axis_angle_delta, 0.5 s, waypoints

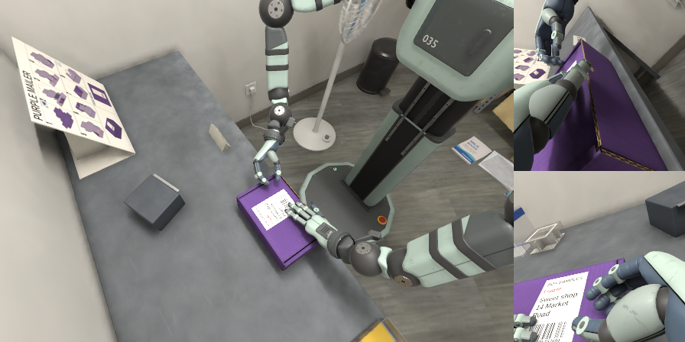R 502 -63 883, 16 91 -37, 97 -22 -11, 18, tips 13 24 104, 17 55 105, 4 54 105, -11 56 102. L 476 104 821, 3 -21 -98, -14 97 -21, 26, tips 47 -87 63, 23 -121 80, 6 -130 84, -15 -123 80. Base. Camera 721 199 1510, -27 -43 -86, -85 53 0

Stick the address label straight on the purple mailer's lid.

right position: 0.1 0.0 -0.6; rotation: 0.29 0.94 0.20 0.9; gripper: 1.8; thumb: 0.0 -0.1 0.0; index: 0.0 -0.1 0.0; middle: 0.0 0.0 0.0; ring: -0.3 0.7 0.2
left position: 1.0 -3.6 -1.0; rotation: 0.90 0.41 0.17 3.4; gripper: 1.0; thumb: 0.0 0.0 0.1; index: -0.1 0.2 0.2; middle: -0.7 1.8 1.6; ring: 0.0 0.5 0.5
